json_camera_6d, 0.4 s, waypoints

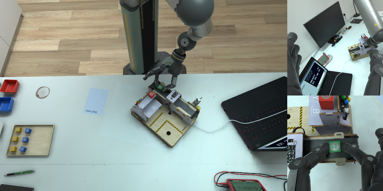R 79 -42 1014, -41 76 50, -74 -60 30, 15, tips 0 -17 145, 23 77 145, 0 15 146, -23 87 141. L 505 -362 692, -68 72 -12, -57 -42 71, 126, tips 0 76 145, 23 -74 147, 0 -74 147, -23 -74 147. Camera 1030, -4 -45 -89
{"right": {"position": [0.079, -0.042, 1.014], "rotation": [-0.527, 0.251, -0.812, -0.744, -0.599, 0.297], "gripper": 0.015, "thumb": [0.000, -0.017, 0.145], "index": [0.023, 0.077, 0.145], "middle": [0.000, 0.015, 0.146], "ring": [-0.023, 0.087, 0.141]}, "left": {"position": [0.505, -0.362, 0.692], "rotation": [-0.463, -0.554, -0.692, -0.567, -0.415, 0.712], "gripper": 0.126, "thumb": [0.000, 0.076, 0.145], "index": [0.023, -0.074, 0.147], "middle": [0.000, -0.074, 0.147], "ring": [-0.023, -0.074, 0.147]}}

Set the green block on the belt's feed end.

{"right": {"position": [0.079, -0.041, 1.016], "rotation": [-0.528, 0.252, -0.811, -0.743, -0.599, 0.298], "gripper": 0.017, "thumb": [0.000, -0.018, 0.145], "index": [0.023, 0.077, 0.145], "middle": [0.000, 0.016, 0.146], "ring": [-0.023, 0.088, 0.141]}, "left": {"position": [0.505, -0.361, 0.692], "rotation": [-0.464, -0.554, -0.692, -0.566, -0.415, 0.712], "gripper": 0.126, "thumb": [0.000, 0.076, 0.145], "index": [0.023, -0.074, 0.147], "middle": [0.000, -0.074, 0.147], "ring": [-0.023, -0.074, 0.147]}}
